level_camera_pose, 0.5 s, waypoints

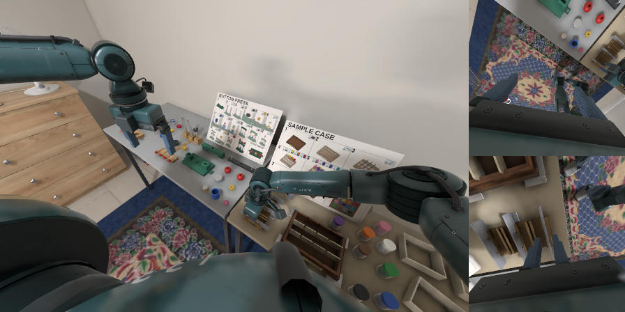R 80 564 281, 0 100 0, -58 0 -81, 22. L -230 278 341, 0 100 0, 96 0 -28, 110. Base. Head 16 43. Camera 1406, 0 68 73, 100 0 0
R520641320500600500442500419022 L443569335500600500596500472110 B500500500 E500500

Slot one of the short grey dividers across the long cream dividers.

R520647320500600499442500419022 L443570335
